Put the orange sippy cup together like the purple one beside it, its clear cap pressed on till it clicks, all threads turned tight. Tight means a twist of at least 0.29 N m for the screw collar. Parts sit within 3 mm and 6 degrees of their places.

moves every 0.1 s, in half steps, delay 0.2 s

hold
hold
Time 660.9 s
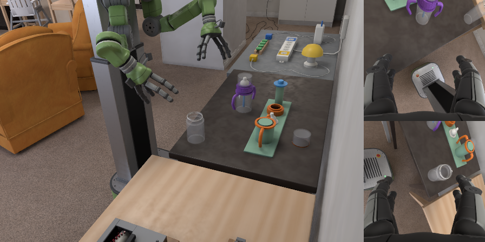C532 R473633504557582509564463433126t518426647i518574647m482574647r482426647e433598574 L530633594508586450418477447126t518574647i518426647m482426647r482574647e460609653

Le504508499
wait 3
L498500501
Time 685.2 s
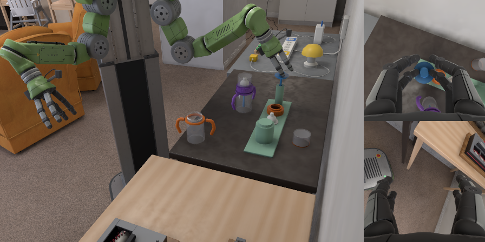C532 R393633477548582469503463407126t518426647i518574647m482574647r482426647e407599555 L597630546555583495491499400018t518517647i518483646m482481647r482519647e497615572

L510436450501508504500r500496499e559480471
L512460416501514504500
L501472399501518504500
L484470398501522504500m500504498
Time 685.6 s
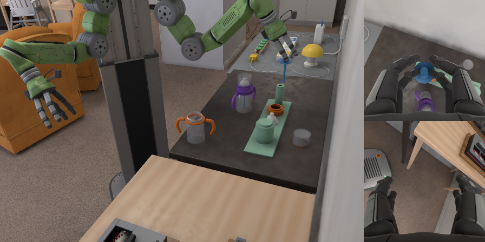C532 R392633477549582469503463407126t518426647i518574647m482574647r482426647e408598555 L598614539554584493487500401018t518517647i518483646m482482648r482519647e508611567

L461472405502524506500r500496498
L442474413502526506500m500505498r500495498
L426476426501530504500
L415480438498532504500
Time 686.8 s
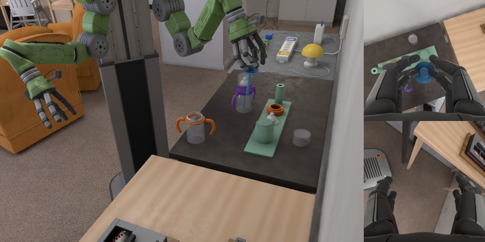C532 R392633476548582469503463407126t518426647i518574647m482574647r482426647e408599556 L552604495533588464426500432018t518517647i518483646m482482647r482518646e502604560

L392508487496528498500
Re500502500 L392512490496526498500e468496559
L393518494496524498500m500507498
L397526496496522498500r500493498
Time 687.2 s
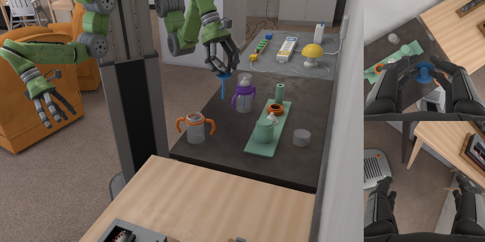C532 R392633477548582469503463407126t518426647i518574647m482574647r482426647e408599556 L528605491525586455413500451018t518517647i518483646m482482647r482518647e494607568

L412546499496518498500
L433568499494514500500
L463590500
L487600500m500507497r500493497e500522555
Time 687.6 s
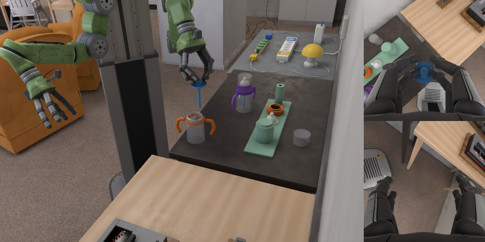C532 R392633477549582469503463407126t518426647i518574647m482574647r482426647e408599555 L508613490520584449407501464018t518517647i518483646m482482647r482518647e491608580

L498590501e498516544
Re500496500 L500570503
L500538503m500508498
L501516502r500493498
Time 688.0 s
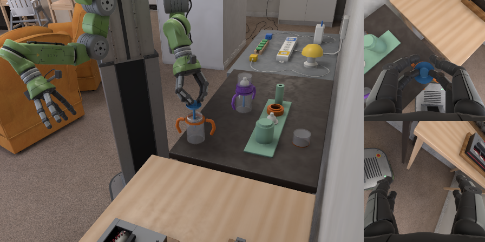C532 R392633477548582469503463407126t518426647i518574647m482574647r482426647e407600555 L504633490519584448406500466018t518517647i518483646m482482646r482518646e492613591

hold
hold
Lr500492498
Lm500508497
hold
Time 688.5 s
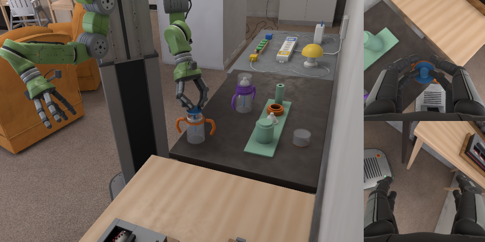C532 R392633477549582469503463407126t518426647i518574647m482574647r482426647e408599555 L504636490519583448406500466018t518517647i518483646m482482647r482518647e491613594

hold
L500506503m500508497
L500514503
L500520503
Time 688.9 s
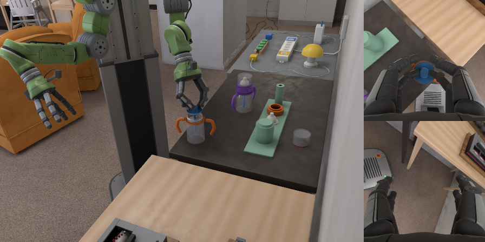C532 R392633477549582469503463407126t518426647i518574647m482574647r482426647e408599555 L504636490519583448406500466018t518517647i518483646m482482647r482518647e491613594

L500520503r500491497
L501516502
L500510500
hold
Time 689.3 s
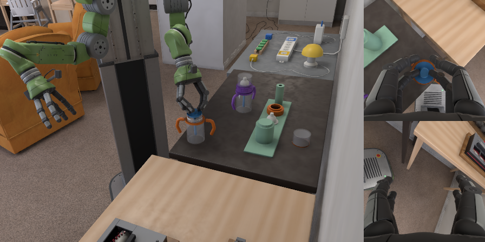C532 R392633477549582469503463407126t518426647i518574647m482574647r482426647e408599555 L504640490519583448406500466018t518517647i518483646m482482646r482518647e491613595

Lm500509497
Lr500491497
hold
Lt500503500i500497500m500506498r500493497
Lt500509500i500491500m500500498r500500498
Lt500508500i500492500m500498498r500501498
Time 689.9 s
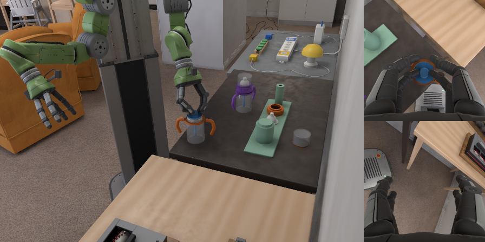C532 R392633477549582469503463407126t518426647i518574647m482574647r482426647e408599555 L504641490519583448406500466018t518517647i518483646m482482646r482518647e491613596

Lm500497499r500503498
Lm500497500r500503499
Lm500496501r500505501
Lm500496501r500505502
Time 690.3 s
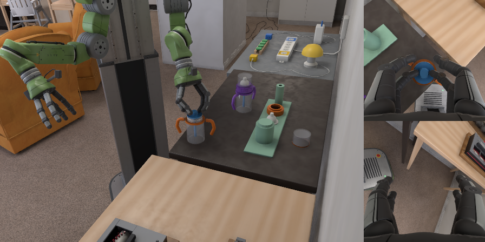C532 R392633477549582469503463407126t518426647i518574647m482574647r482426647e408599555 L504641490519583448406500466034t518525647i518475646m482480645r482520645e491613596

Lm500496501
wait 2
L502478499500498500500t500505500i500494500m500494500r500506500
L512458498501494502500
L542454503503486503500
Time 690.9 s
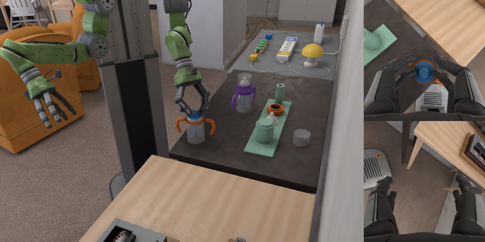C532 R392633477549582469503463407126t518426647i518574647m482574647r482426647e408599555 L504641490519583448406500466035t518526647i518475646m482475646r482525646e491613596

L576462509507478505500t500502500
L594478517508470506500
L600492525508462506500
L601504529507456505500
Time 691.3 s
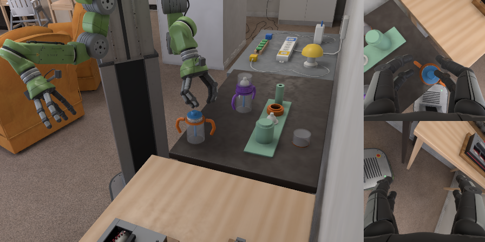C532 R392633477549582469503463407126t518426647i518574647m482574647r482426647e408599555 L513633491521585452410498457046t518531647i518469647m482469646r482531646e489613589

L601510532508450503500
L595516532507446502500
L590518531506446500500
L588522530505446496500
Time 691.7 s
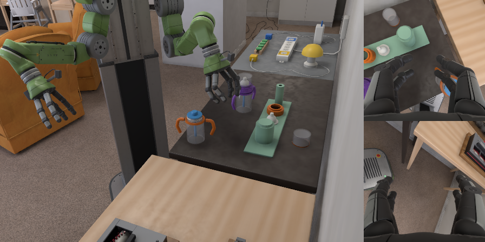C532 R392633477549582469503463407126t518426647i518574647m482574647r482426647e408599555 L535633497530588465428497431046t518531647i518469647m482469646r482531646e488613581

L590524531503446495500
L592530534502448493500
L594536536501452492500
L591542535499458490500
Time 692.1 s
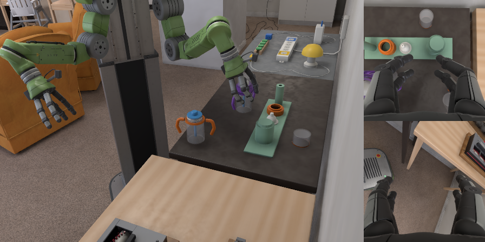C532 R392633477549582469503463407126t518426647i518574647m482574647r482426647e408599555 L555637504542589482460500408046t518531647i518469647m482469646r482531646e492614574

L585546532498464488500
L565550526498474491500
L542548519498482494500
L522530510499490496500
